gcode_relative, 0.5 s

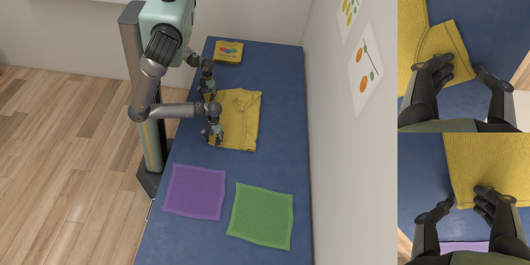R 281 -175 800, -2 0 -100, 100 1 -2, 38, tips 0 -28 145, 23 27 147, 0 27 146, -23 27 147. L 202 159 799, 1 0 -100, -100 -1 -1, 38, tips 0 29 145, 23 -27 147, 0 -27 146, -23 -27 146. Base. Camera 380 -1187 2071, -11 63 -77, 99 17 0

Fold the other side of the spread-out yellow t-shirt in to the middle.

T1 G91 G1 X2.4 Y0.2 Z-1.2 A0.0 B0.0 C0.0 S33.6
T1 M100 (thumb) 0.0 4.6 -0.6
T1 M100 (index) 0.0 -3.3 -0.4
T1 M100 (middle) 0.0 -2.3 -0.1
T1 M100 (ring) 0.0 -3.1 -0.4
T2 G91 G1 X2.7 Y0.3 Z-0.1 A-0.2 B0.2 C0.0 S5.8
T2 M100 (thumb) 0.0 -22.8 -7.1
T2 M100 (index) 0.0 13.7 -3.3
T2 M100 (middle) 0.0 13.4 -3.2
T2 M100 (ring) 0.0 12.2 -2.7
